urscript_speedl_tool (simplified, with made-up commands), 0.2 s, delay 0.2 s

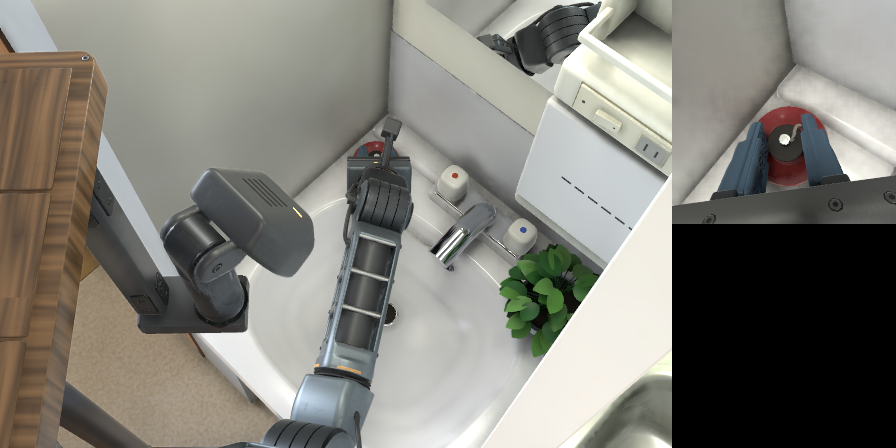R 28 1127 668, -1 65 76, 100 2 -1, 33. Camera 1930, -3 90 44, 100 3 0

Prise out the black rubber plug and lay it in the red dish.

speedl(in_tool([-0.008, 0.000, 0.008, 0.00, 0.00, 0.00]), a=5)
rq_move(125)
